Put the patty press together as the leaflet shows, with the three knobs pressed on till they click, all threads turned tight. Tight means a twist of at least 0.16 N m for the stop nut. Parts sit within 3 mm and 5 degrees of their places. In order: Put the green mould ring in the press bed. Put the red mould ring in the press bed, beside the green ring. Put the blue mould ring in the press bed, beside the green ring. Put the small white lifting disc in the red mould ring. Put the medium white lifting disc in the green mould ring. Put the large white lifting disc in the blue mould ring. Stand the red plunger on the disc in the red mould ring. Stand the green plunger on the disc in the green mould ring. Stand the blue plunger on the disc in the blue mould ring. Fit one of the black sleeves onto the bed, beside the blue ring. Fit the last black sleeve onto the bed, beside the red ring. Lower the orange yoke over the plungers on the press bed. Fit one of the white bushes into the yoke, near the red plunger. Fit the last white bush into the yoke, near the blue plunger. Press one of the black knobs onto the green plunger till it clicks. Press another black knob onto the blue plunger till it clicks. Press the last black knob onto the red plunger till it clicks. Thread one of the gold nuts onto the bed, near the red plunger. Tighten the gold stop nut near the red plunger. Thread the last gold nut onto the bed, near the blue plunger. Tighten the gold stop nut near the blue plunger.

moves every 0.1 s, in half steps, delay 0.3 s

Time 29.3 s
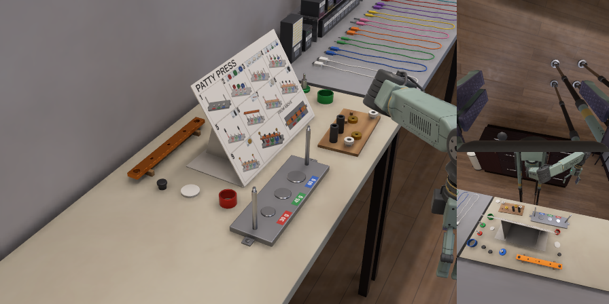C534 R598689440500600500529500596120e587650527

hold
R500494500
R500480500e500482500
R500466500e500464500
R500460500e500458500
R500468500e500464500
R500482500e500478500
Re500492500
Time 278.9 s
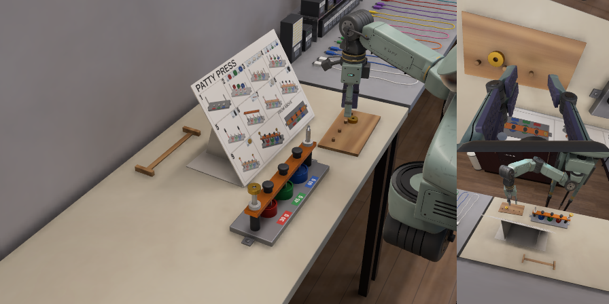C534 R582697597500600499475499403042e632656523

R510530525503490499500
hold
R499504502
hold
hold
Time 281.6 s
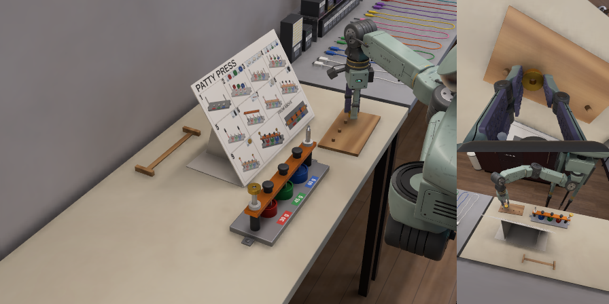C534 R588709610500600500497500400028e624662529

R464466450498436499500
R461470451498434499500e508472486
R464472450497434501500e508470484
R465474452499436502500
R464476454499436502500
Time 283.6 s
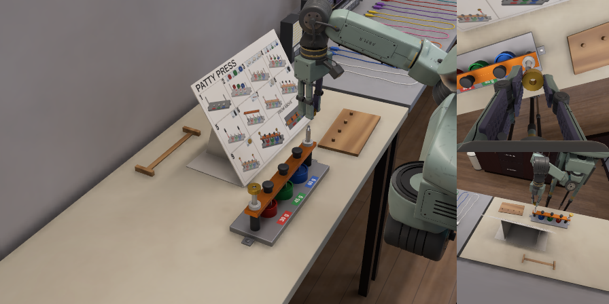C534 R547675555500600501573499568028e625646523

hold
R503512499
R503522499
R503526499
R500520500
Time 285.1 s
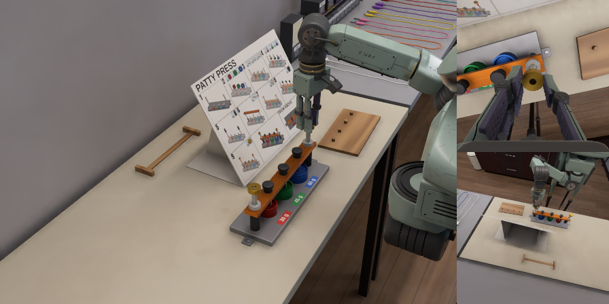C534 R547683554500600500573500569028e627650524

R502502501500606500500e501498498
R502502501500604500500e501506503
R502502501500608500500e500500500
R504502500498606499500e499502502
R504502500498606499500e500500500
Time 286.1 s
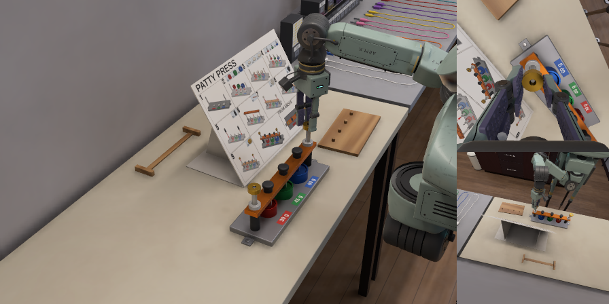C534 R546683555499600500539500408027e628644520

R503502497498606499500e501496496
R503502497498606499500e499504502
R503502497498606499500e501498498
R504502495498606499500e500500500
R502502494498604499500e500500500
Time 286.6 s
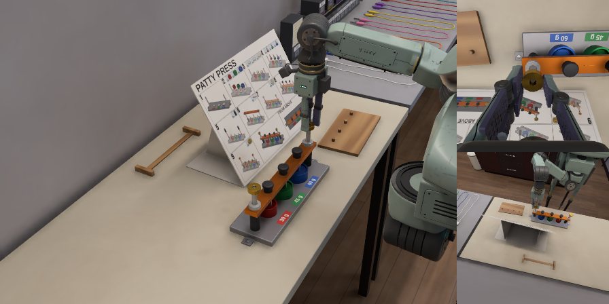C534 R546684555500600501437500422027e628644520

R502502494498606499500e499506504
R501500496498608499500e500500500
R501500496498608499500e501506503
R501502496498606499500e502502501
R501502496497606501500e501506503
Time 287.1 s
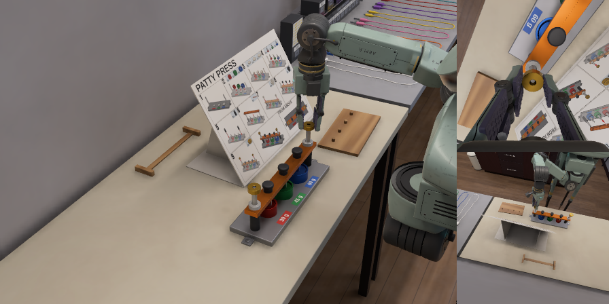C534 R546684555500600501400500508027e628644520

R501502496499606502500e503500499
R501502496498604499500e501496496
R501502496498598499500e498498499
R501500496498564499500
R501500496498522499500e501506503
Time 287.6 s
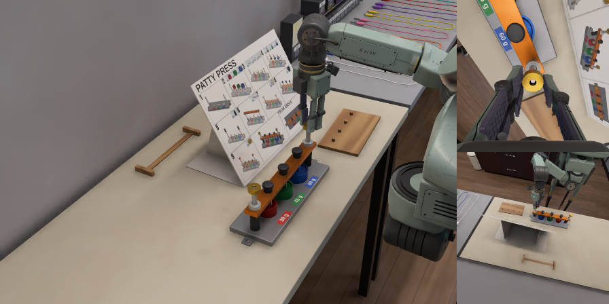C534 R547684555500600501443499582027e628644520

hold
hold
R500500500500500500500
hold
hold
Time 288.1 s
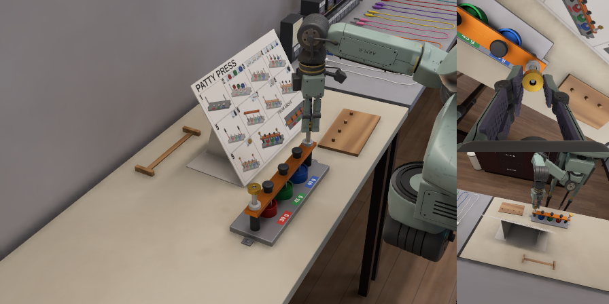C534 R547684555500600501497499600027e628644520

hold
R500500500500500500510
R500500500500500500508
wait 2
R500500500500496500500
R501500498500462500500
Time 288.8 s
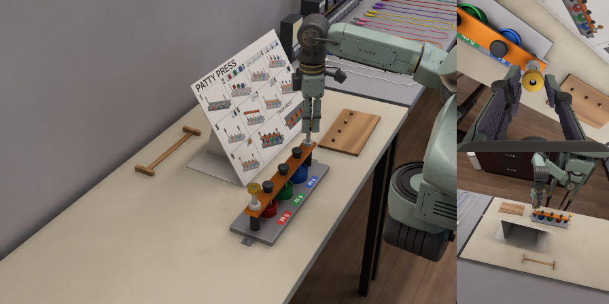C534 R547684555500600501497499600037e628644520

R501500498498420499500
R501502498498398499500
R498502499500392500500e498512506
R498500499500388500500
R500498500500388500500e501494498
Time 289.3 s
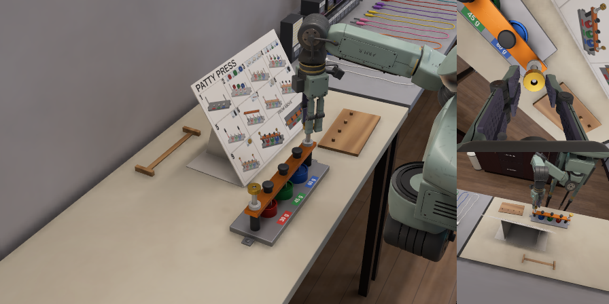C534 R547684554500600500460500592035e628647522

R500500500500390500500
R502500501500390500500e503496497
R500502500500390500500e500502500
R500500500500392500500e501494496
R498500499500390500500e500500500
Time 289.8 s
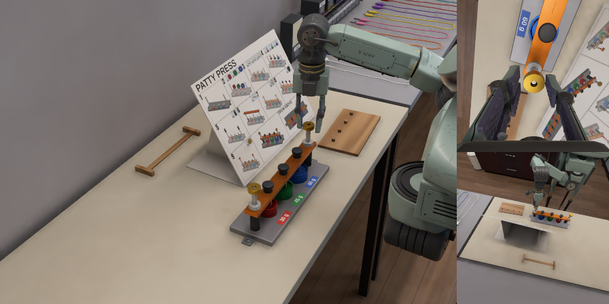C534 R547684554500600500401500514035e627649523

R500500500500392500500e499504502
R500500500500390500500e502504501
R500500500500392500500e500500500
R500500500500392500500e501496498
R500500500500388500500e501498498
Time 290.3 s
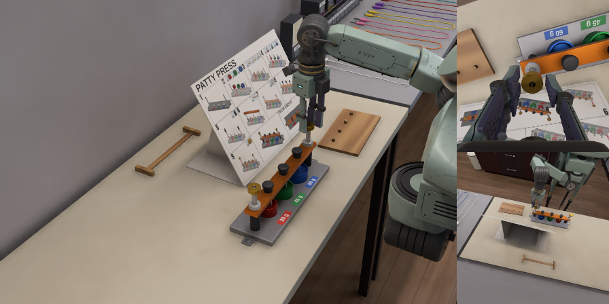C534 R547684554500600500427500431035e627649523

R500500500500388500500e501496498
R500500500500390500500
R500500500500392500500e500500500
R500500500498390499500e500500500
R500498500500392500500e499492497
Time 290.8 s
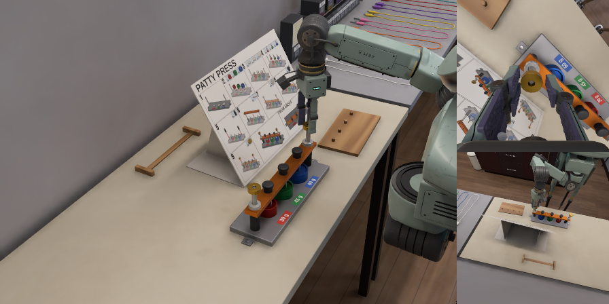C534 R547684554500600500529500404035e627649523

R500500500500392500500e499504502
R500500500500392500500e500500500
R500500500500390500500e499502502
R500500500500392500500e501494496
R500502500500392500500e500500500
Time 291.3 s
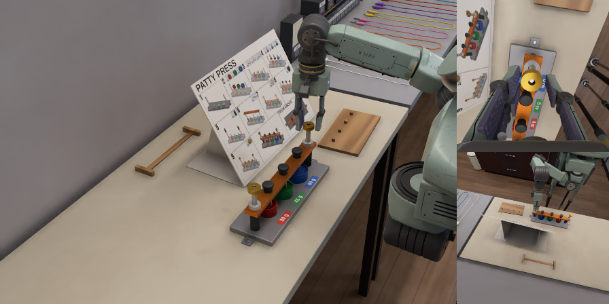C534 R547684554500600500596500474035e627649523

R500500500500392500500
R500500500500394500500e494518510
R500500500500428500500
R500500500500468500500
hold
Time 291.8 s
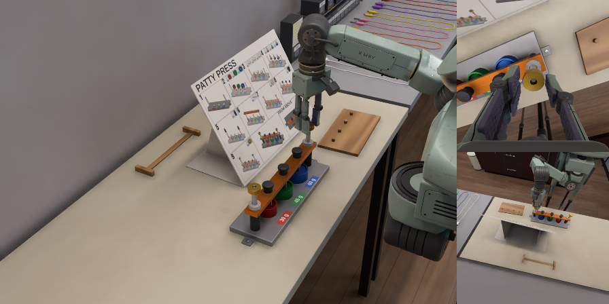C534 R547684554500600500575500567035e627651524

R500500500500500500489
hold
hold
hold
hold
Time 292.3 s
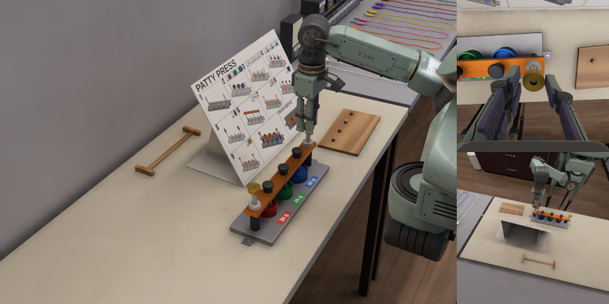C534 R547684554500600500557500582032e627652524

hold
R499500497500544500500e502478490
R499500497500588500500
R499500497500608500500
R499500497500610500500
R499500497500612500500e501482492
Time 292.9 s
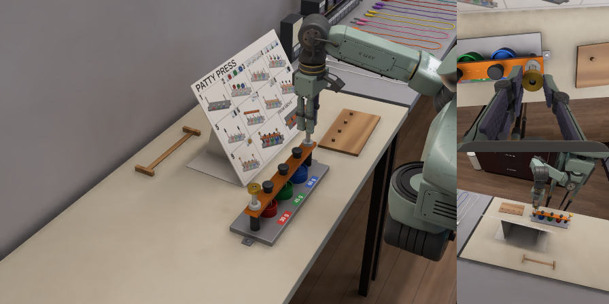C534 R547684555500600500566500575027e627651524

R499500497500608500500e501494498
R500500500500610500500e499502502
R501500498499608502500e500500500
R501500498499610502500e499504502
R501500498500612500500e501498498
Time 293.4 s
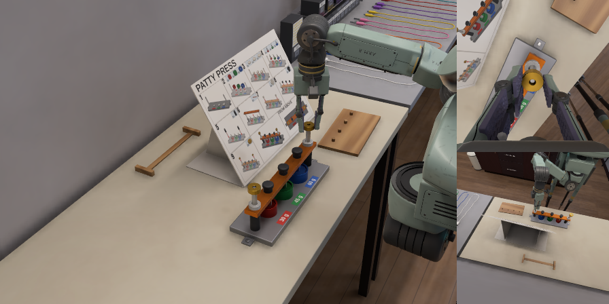C534 R547684554500600501599500484027e628644521

R503500499500610500500e500502500
R503500499500608500500e500500500
R503500499498610499500e502502501
R503500497498610499500e501498498
R503500497500608500500e502504501
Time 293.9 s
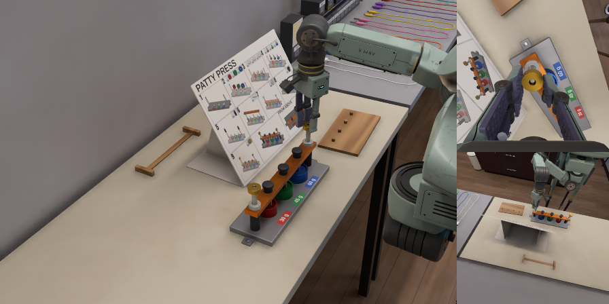C534 R546684554500600501549500413027e627644521

R503500497498608499500e503500499
R504500495498612499500e500500500
R504500495498610499500e501498498
R504500495498608499500e499502502
R504500495498610499500e500498500
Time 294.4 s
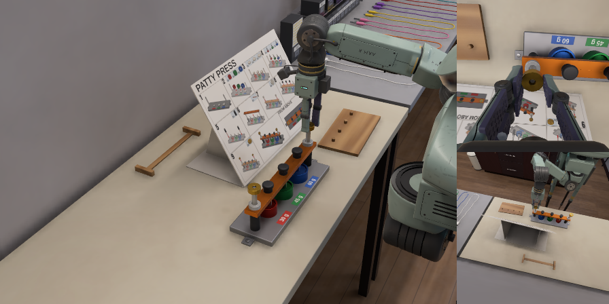C534 R546684555499600501444500417027e628644521

R502500494498608499500e499502502
R502500494498612499500e498498499
R502500494498610499500e499504502
R502500494497608501500e500500500
R500500494497610501500e499502502
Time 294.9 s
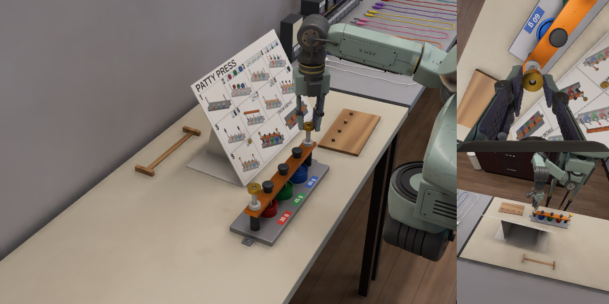C534 R546684555500600501400500503027e628644521

R500500494497610501500e500500500
R500500494498610499500e500500500
R500500494498602499500e499494497
R500500496497564501500
hold
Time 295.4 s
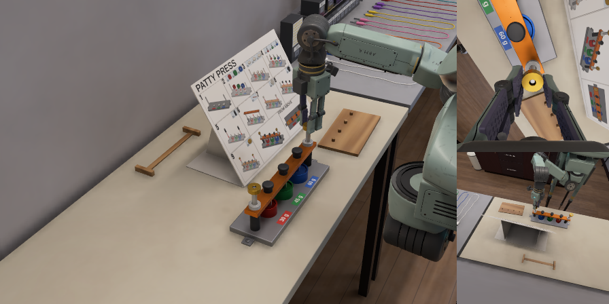C534 R547684555500600501441499581027e628644520

R500500496500504500500
hold
hold
R500500500500500500500
hold
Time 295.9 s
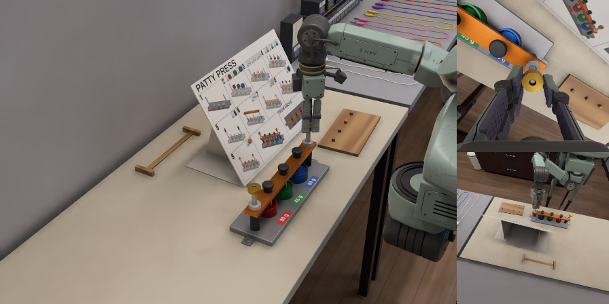C534 R547684555500600501497499600027e628643520

hold
hold
R500500500500500500510
R500500500500500500508
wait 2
R500500500500496500500
R499500497498462499500
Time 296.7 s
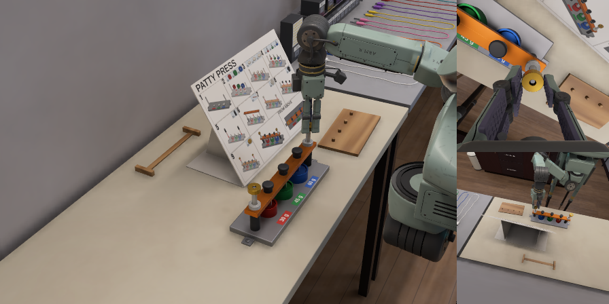C534 R547684555500600501498499600033e628643520

R500500496498420499500
R499500497500396500500
R500500500500390500500
R498500499500390500500e497512507
R500500500500390500500e500500500
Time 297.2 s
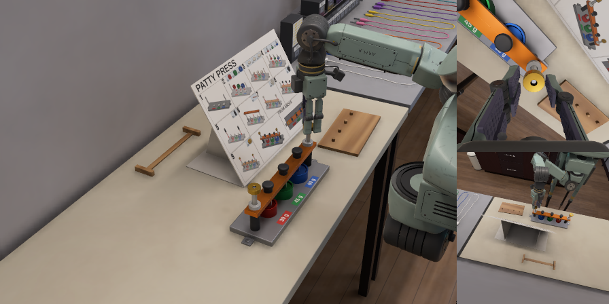C534 R547684554500600500469500595035e628646521

R500500500500390500500e501494496
R500500500500390500500
R500500500500390500500e500498500
R500502500500392500500e500498500
R500500500500392500500e500490496
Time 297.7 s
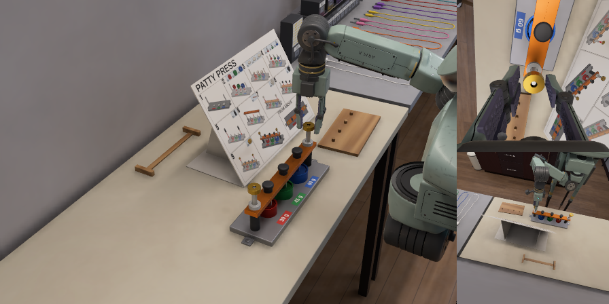C534 R547684554500600500406500535035e627649523

R500500500500392500500
R500498500500390500500e501494496
R500500500500390500500
R502500501500390500500e501496498
R500502500500392500500e500500500
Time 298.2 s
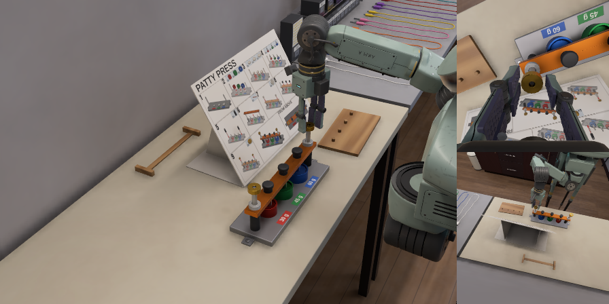C534 R546684554500600500421500439035e627650523

R500500500500390500500e499492497
R498500499500392500500e499502502
R500500500500392500500e499504502
R500500500500388500500e500502500
R500500500500390500500e500500500
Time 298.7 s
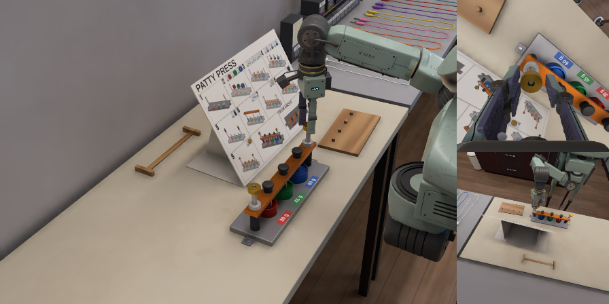C534 R547684554500600500519500402035e627649523

R500500500500392500500e501496498
R500500500500390500500e500498500
R500500500500390500500e501496498
R500500500500392500500
R500500500500390500500e500500500
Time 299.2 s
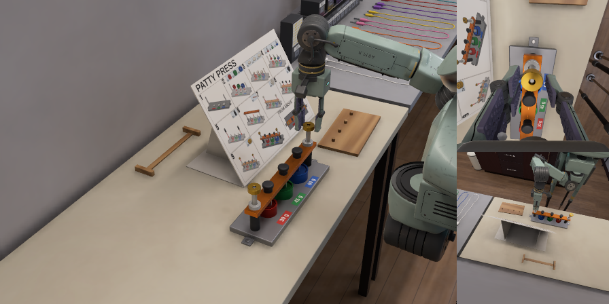C534 R546684554500600500593500464035e627649523

R500500500500390500500
R502498501500394500500e497516507
R500500500500426500500
R500502500500470500500
R498500499500492500500
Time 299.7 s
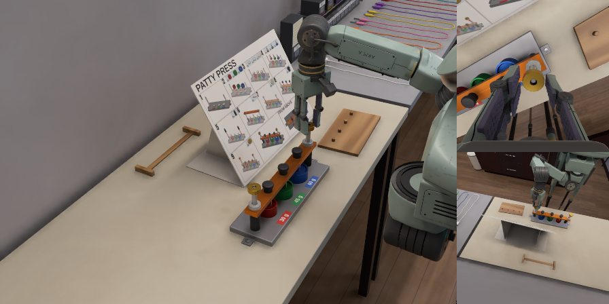C534 R547684554500600500581500559035e627650523

R500500500500500500489
hold
hold
hold
hold
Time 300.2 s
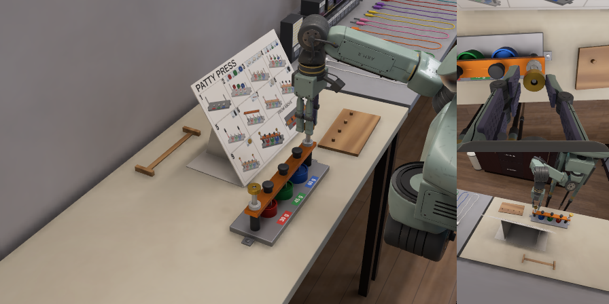C534 R547684554500600500557500582035e627653525

hold
R497500497500544500500
R497500497500588500500
R499500497500608500500
R499500497500612500500e504456478
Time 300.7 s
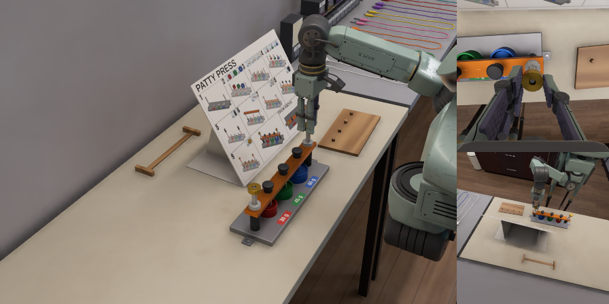C534 R547684555500600500557500582028e627653525

R499500497500612500500e501470485
R499498497499608502500e500490496
R499498497499612502500e500500500
R501500498500612500500e500500500
R501500498500610500500e499504502
